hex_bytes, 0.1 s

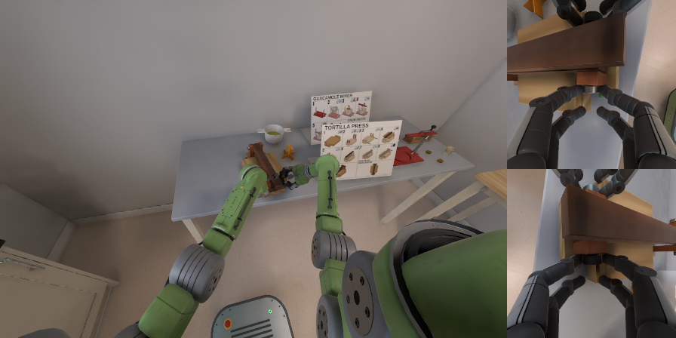R 160 664 538, -48 79 38, -28 -54 79, 25, tips 19 -19 146, 18 22 147, -18 18 146, -18 -18 146. L 36 663 494, 15 86 49, 30 43 -85, 21, tips 19 18 146, 18 -19 147, -18 -16 146, -18 16 147. Base. Camera 730, 0 74 68, 100 0 0

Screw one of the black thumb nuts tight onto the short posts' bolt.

7FE7FF8049B07F3891F348008917A88007257808007367808008CB7807FE7FD80399680A87AF8E80073879B80091575D8009177598006E975D800800800
